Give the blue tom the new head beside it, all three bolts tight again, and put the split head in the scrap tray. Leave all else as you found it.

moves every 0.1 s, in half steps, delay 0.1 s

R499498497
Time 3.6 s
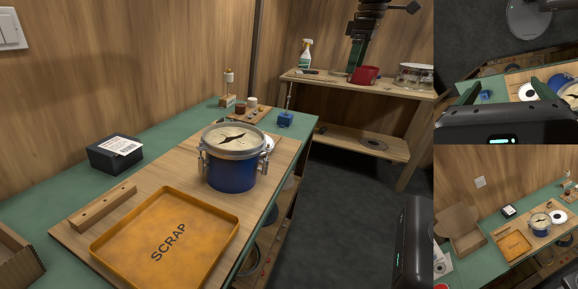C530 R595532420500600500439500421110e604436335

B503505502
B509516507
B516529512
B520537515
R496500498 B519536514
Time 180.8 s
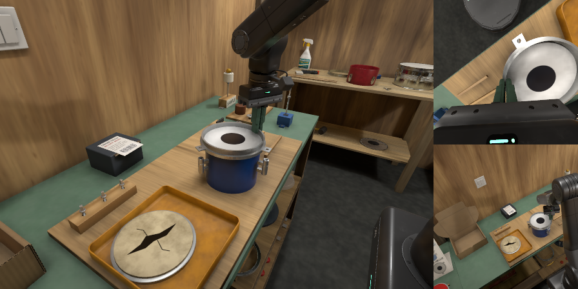C530 R524570392500600500413500450002e557446336

hold
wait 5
R503498497
hold
hold
hold
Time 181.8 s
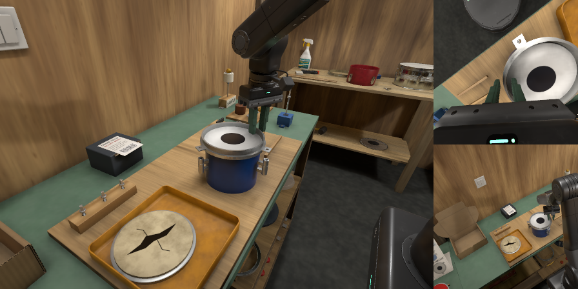C530 R524570392500600500413500450024e557446336

R503484499
R496468498502498501494
R472464488502494501500
R444468478500488500500
R416480468500484500500
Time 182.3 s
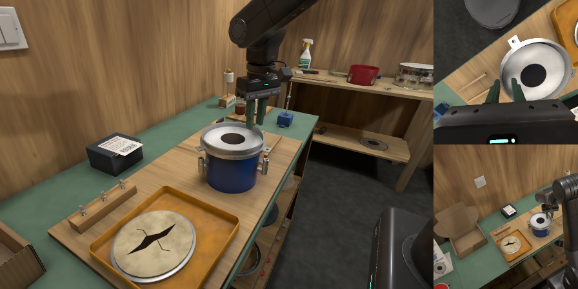C530 R520564391500600501415500447024e559444333

R399490463500484500500
R393494460500484500500
R393492460499484502500
R396494459499484502500
R396498459499482502500
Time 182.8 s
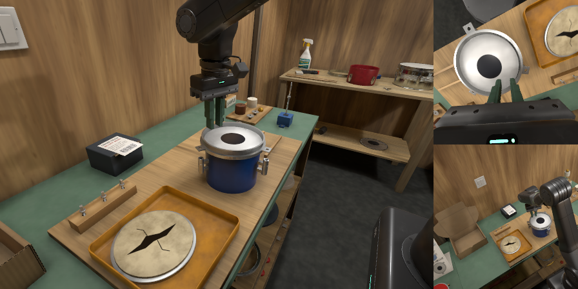C530 R492561380500600500424500435018e547448329

R395508461499482502500
R397520462500484500500
R399532463500484500500
R403540462499482502500
R404544465499482502500
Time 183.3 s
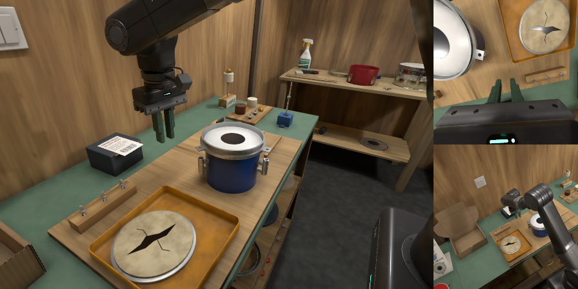C530 R460568369501600500438501422018e526461326

R406546466499484502500
R414546467499486502500
R425542472501486503500
R453542482
R482542492499496502500
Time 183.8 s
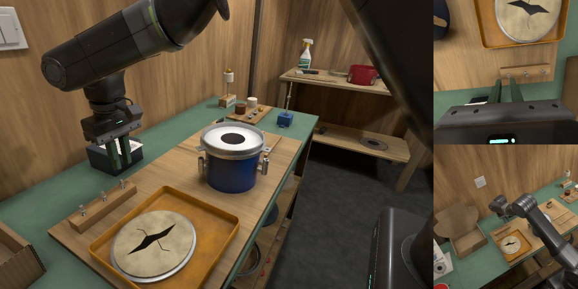C530 R438580361500600500448501415018e512474323

R497524501
R501506503
hold
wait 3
R504498502
hold
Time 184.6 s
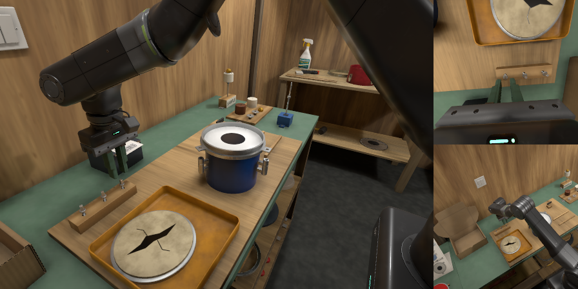C530 R437584361500600500449500414018e508479324

hold
hold
R502510501
R501524503
R502530501
R502526501
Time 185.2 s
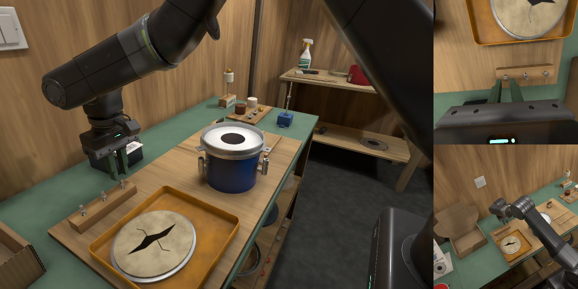C530 R437587361500600500449500414018e507480324

R503514499
hold
hold
R502498501500502500482
hold
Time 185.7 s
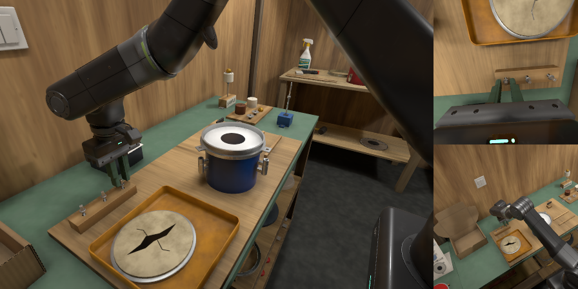C530 R437591361500600500449500414018e506482324

R502500501500500500500
hold
hold
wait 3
R503486499
R503470499
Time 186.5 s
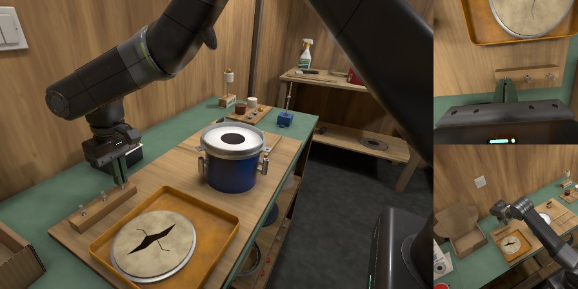C530 R437591361500600500448500414004e506481324

R503456499
R508448501
R533438504500498500500
R562428507500494500500
R587426510500494500500
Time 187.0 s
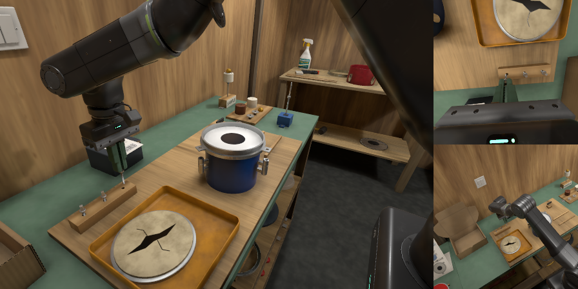C530 R442577361500600500449500414004e515470323

R598430510501494498500
R603432510501494498500
R604434510498494499500
R609442510498494499500
R613452510501494498500
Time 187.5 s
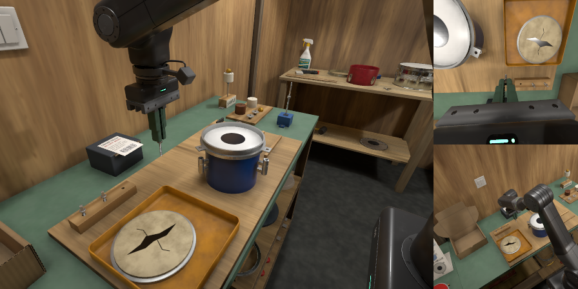C530 R469558364499600500455500411004e539450321

R615466511501494498500
R620478510501494498500
R622490511501494498500
R622496511501494498500
R622500511499494497500
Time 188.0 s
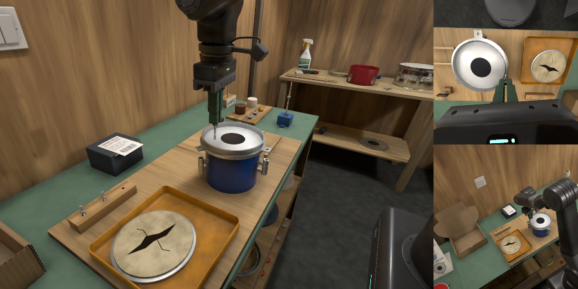C530 R501552368500600501460500408004e561439317

R617500511498494499500
R598504510500496500500
R573510508501496498500
R540524502
R513534499
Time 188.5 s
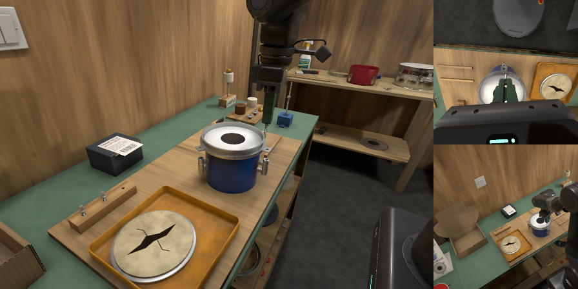C530 R527554370500600500464500407004e572436316

R502524501
R500508500
hold
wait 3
R499500497
hold
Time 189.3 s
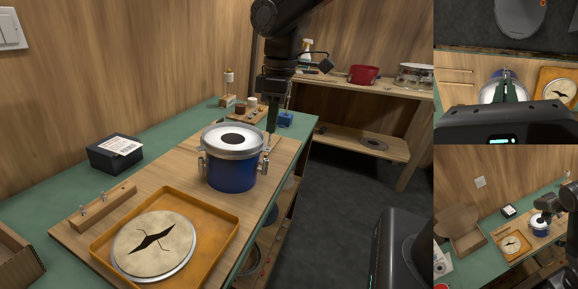C530 R528558370500600500464500407004e570437317

hold
hold
R500500500
R500502500
R500506500
R500508500
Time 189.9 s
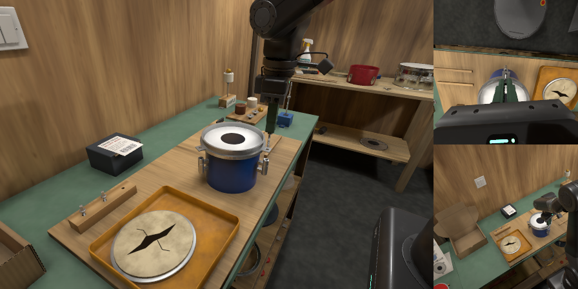C530 R527559370500600500464500407004e570437318

R500510500
R501510498
R501510498501500503500
R501510498
R503510499500500500500
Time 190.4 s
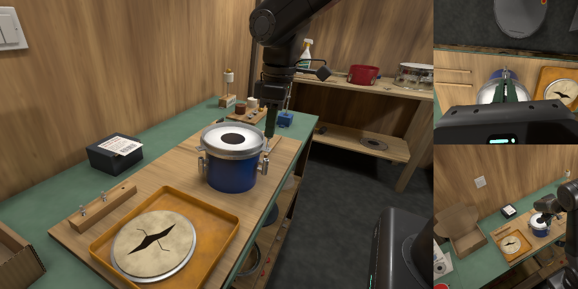C530 R527562370499600500464500407004e568438319

R503510499
R500510500
R500510500
R501510498
R501508498
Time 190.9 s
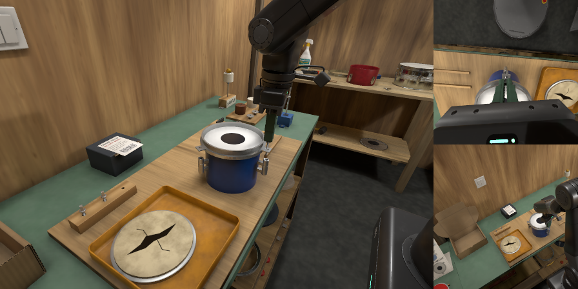C530 R527565370500600500464500407004e566438321

R501508498
R503510499
R503510499
R500510500
R500508500
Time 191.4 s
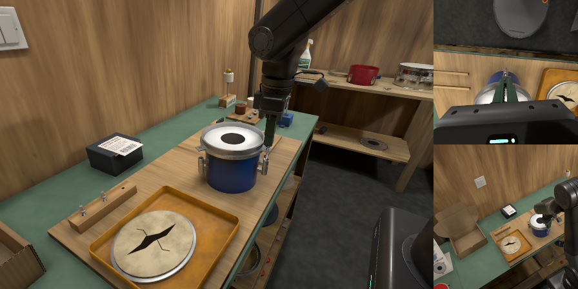C530 R528568370500600500464500407004e565439322

hold
hold
R500500500500534500500
R500500500500564500500
R500500500500546500500
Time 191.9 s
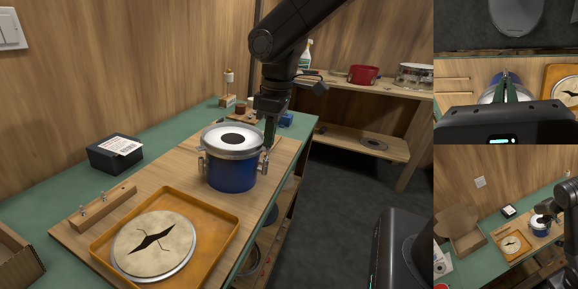C530 R528568370500600500443500418004e564439322

R500500500500516500500
hold
hold
R500500500500500500510
hold
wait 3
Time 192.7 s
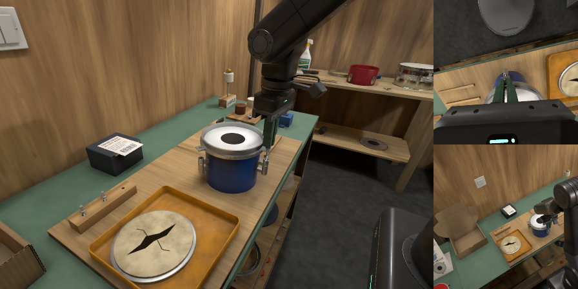C530 R528568370500600500437500422014e564439322

hold
hold
hold
R501486498
R494472498502498501504
R471468492502486501500
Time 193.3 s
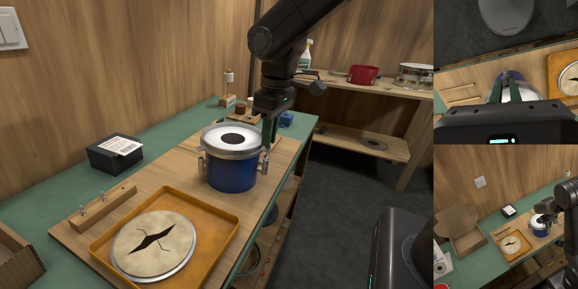C530 R527565370500600500437500422014e565439321

R439472485500472500500
R408482480498464499500
R390492476500462500500
R385496474500462500500
R383496473499462502500
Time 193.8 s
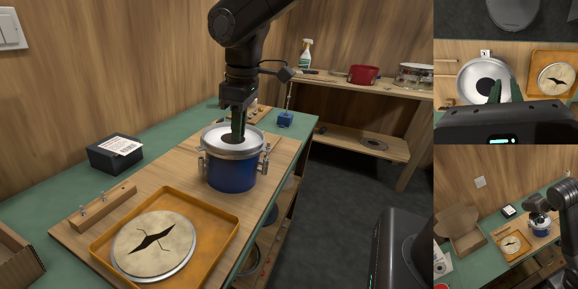C530 R505561366500600501462501407018e558441319

R382502475499460502500
R385510474500460500500
R387520475500462500500
R388528476499462502500
R390536476499460502500
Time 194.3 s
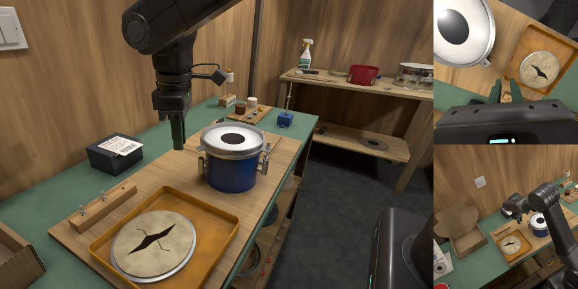C530 R472564358501600500499500400018e538450319

R390538476499460502500
R390540476499462502500
R392540477499462502500
R400538479501464503500
R412536482501468503500
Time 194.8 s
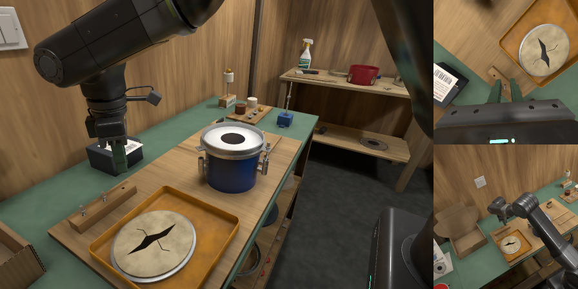C530 R439576351500600500539500408018e512472318

R444540489499478502500
R476542496499490502500
R496524500
R502506501
hold
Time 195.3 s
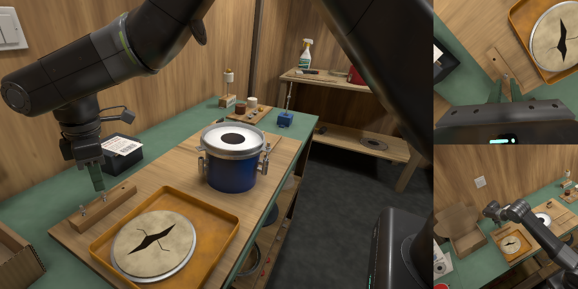C530 R430584349500600500549500413018e505481317

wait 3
R504498502
hold
R504496502
hold
hold
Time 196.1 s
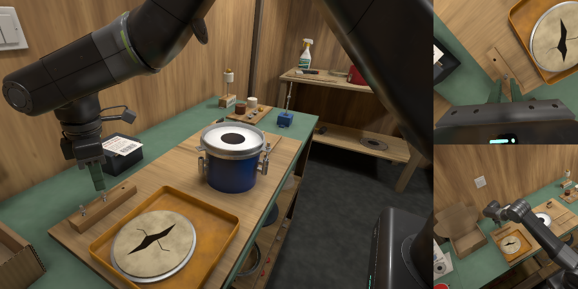C530 R431584350500600500548500413018e506480318

R502512501
R502526501
R502532501
R502526501
R503516499
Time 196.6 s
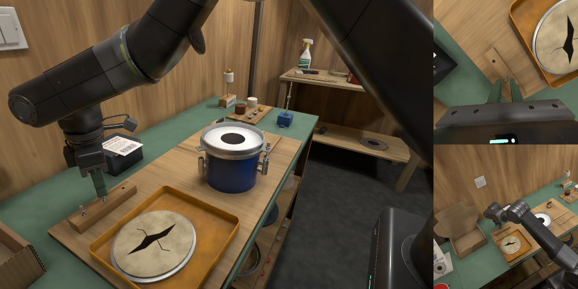C530 R430590350500600500548500413018e504483318

hold
hold
R502496501500500500482
hold
hold
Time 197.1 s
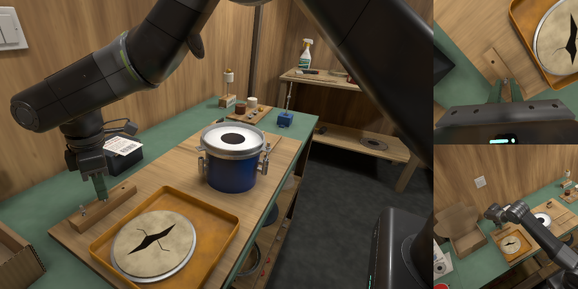C530 R430591350500600500548500413018e503484318

hold
hold
hold
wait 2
R502486501
R503470499
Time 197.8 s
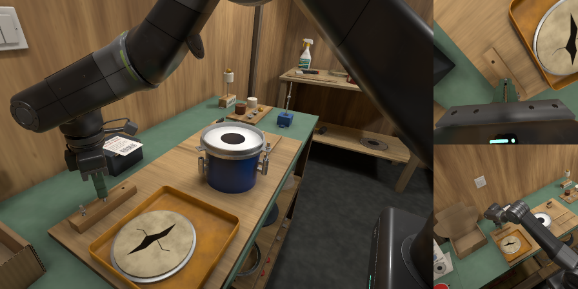C530 R430590350500600500548500413004e504484318

R504458500
R508450501
R530442511500496500500
R558436523500494500500
R581436531500492500500
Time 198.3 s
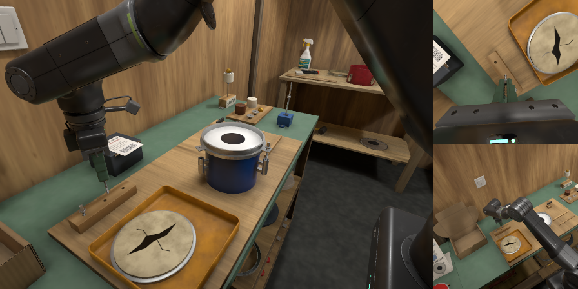C530 R437576352500600500551500414004e512473318

R594442534500492500500
R598444536501492498500
R595444537501492498500
R595444537499492497500
R598444536498492499500
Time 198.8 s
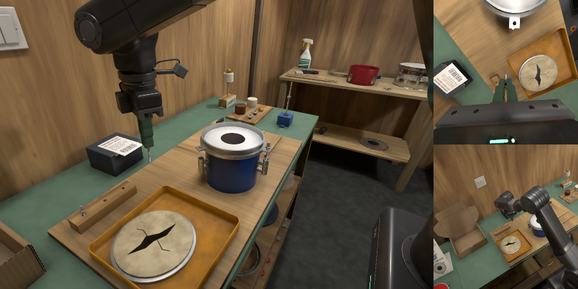C530 R463561362500600500557500418004e532455321

R598452536500492500500
R594462534501492498500
R577482529501492498500
R558504521
R532524512
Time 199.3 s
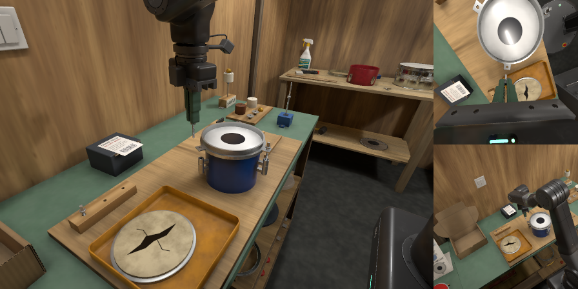C530 R484553370500600500563500422004e546446322

R512532503
R503524499
hold
hold
hold
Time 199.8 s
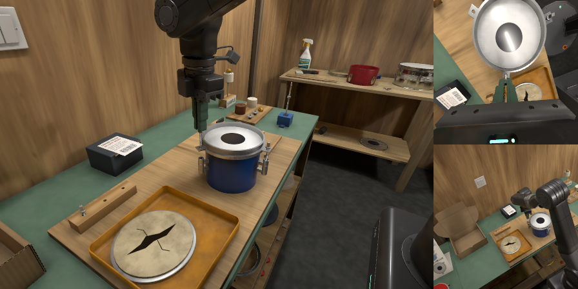C530 R486558371500600500563500422004e546447323

R503498499500498500500
hold
R500500500
R498502499
R501506498
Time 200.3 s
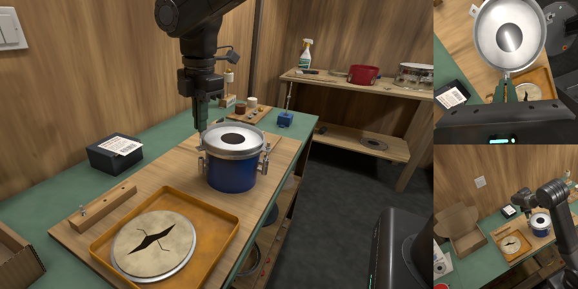C530 R486559371500600500563500423004e545447323

R501508498
R501508498
R503508499
R503510499
R503510499
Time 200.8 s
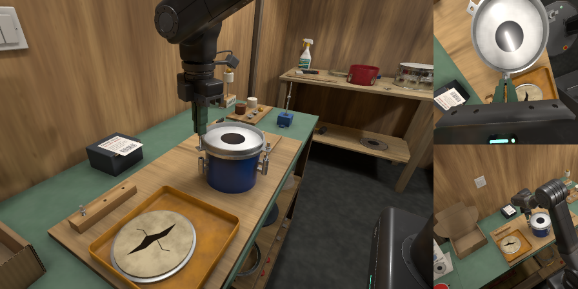C530 R486561371500600500563500423004e544448324

R501510498
R500508500
R502508501
R503508499
R503510499
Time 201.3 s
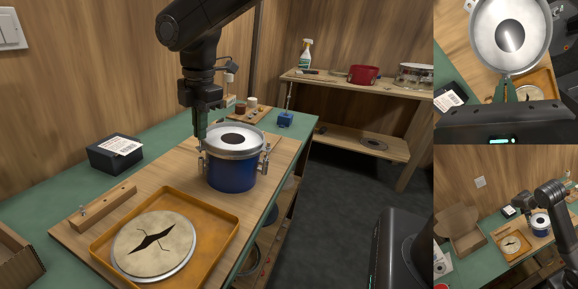C530 R486564371500600500563500423004e543449325

R503510499
R503510499
R501508498
R500508500
R502510501
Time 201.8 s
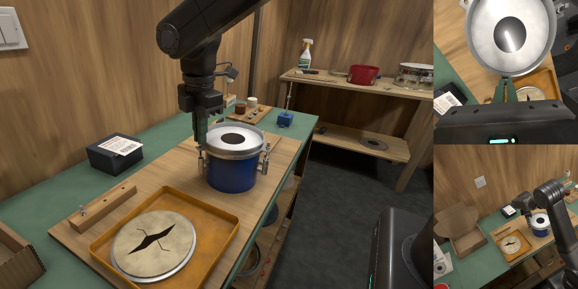C530 R486567371500600500563500423004e541450325

R503508499
hold
hold
hold
hold
R502500501500534500500
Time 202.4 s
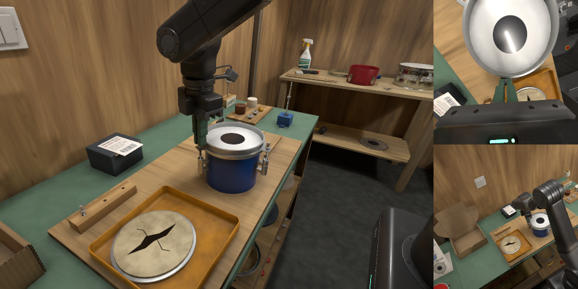C530 R486568371500600500563500423004e541450326

R502500501500564500500
R502500501500546500500
hold
hold
R502500501502502501510
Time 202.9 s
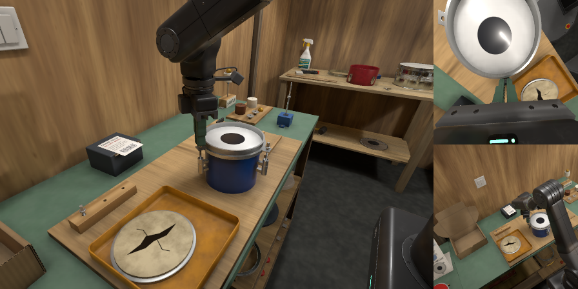C530 R486568371500600500537500407004e541450326

hold
R502500501500500500500
hold
R503498499
hold
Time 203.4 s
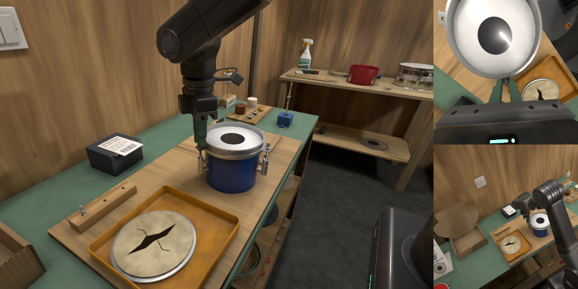C530 R486569371500600500536500407014e540450326

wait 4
R501500498
hold
R501498498
hold
hold
R503486499
R497472497500500500504
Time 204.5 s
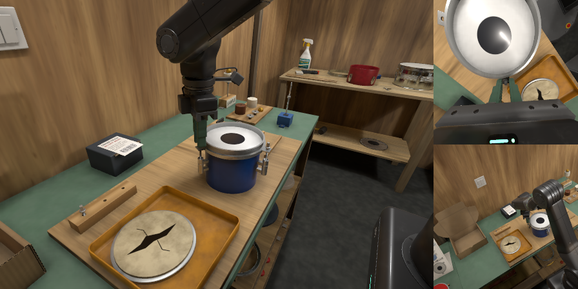C530 R486569371500600500536500407014e541450326

R476464485500498500500
R449468471500496500500
R422490458500494500500
R406516451500494500500
R401528446500494500500
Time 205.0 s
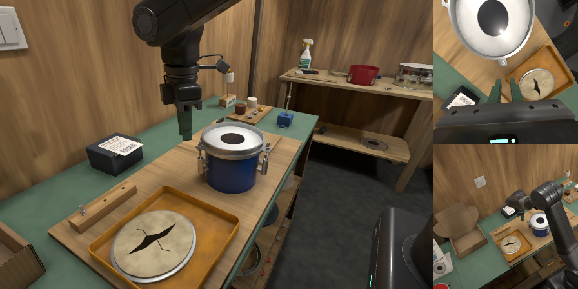C530 R472563364500600500539500408018e534453321

R401532446499494502500
R403534447499494502500
R402534449499494502500
R402534449501494503500
R405534448499494502500
